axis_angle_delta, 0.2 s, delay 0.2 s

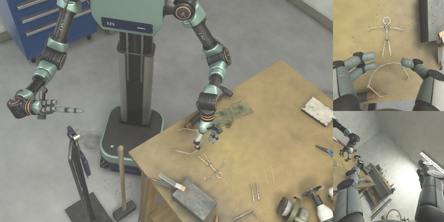R 580 -135 368, 10 93 34, 49 -34 80, 126, tips 0 -75 146, 12 74 147, -12 74 147. L 484 429 104, 32 15 -94, 71 -69 14, 49, tips 0 34 131, 12 -33 131, -12 -32 131. Camera 1301 254 1428, -59 -2 -81, -13 99 8

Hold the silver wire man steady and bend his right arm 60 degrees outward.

right position: 0.1 0.0 0.0; gripper: 12.6; thumb: 0.0 0.1 0.1; index: 0.0 0.0 0.0; middle: 0.0 0.0 0.0
left position: -0.1 -0.1 0.5; rotation: 0.40 -0.89 0.22 1.4; gripper: 4.9; thumb: 0.0 -0.1 0.0; index: 0.0 0.0 0.0; middle: 0.0 0.0 0.0
